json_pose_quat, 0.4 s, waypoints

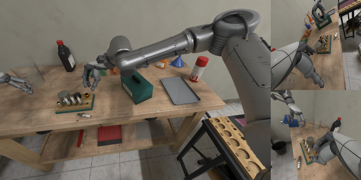R 554 146 317, -26 35 -90, 69 72 8, 19, tips 16 33 135, 26 68 135, 6 68 135, -11 44 72. L 539 474 302, 0 0 -100, -58 82 0, 104, tips 9 10 133, 25 -112 135, 6 -113 135, -11 -113 131. Base. Head -8 42. Camera 138 -9 647, 73 -10 -67, -14 -99 0
{"right": {"position": [0.554, 0.146, 0.317], "rotation": [0.190, -0.357, -0.907, -0.118], "gripper": 0.019, "thumb": [0.016, 0.033, 0.135], "index": [0.026, 0.068, 0.135], "middle": [0.006, 0.068, 0.135], "ring": [-0.011, 0.044, 0.072]}, "left": {"position": [0.539, 0.474, 0.302], "rotation": [0.002, -0.302, 0.953, -0.002], "gripper": 0.104, "thumb": [0.009, 0.010, 0.133], "index": [0.025, -0.112, 0.135], "middle": [0.006, -0.113, 0.135], "ring": [-0.011, -0.113, 0.131]}, "base": [0.000, 0.000, 0.000], "head": [-0.138, 0.734]}

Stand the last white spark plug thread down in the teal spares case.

{"right": {"position": [0.542, 0.148, 0.313], "rotation": [0.109, -0.166, -0.979, -0.051], "index": [0.027, 0.068, 0.136]}, "left": {"position": [0.539, 0.475, 0.302]}}
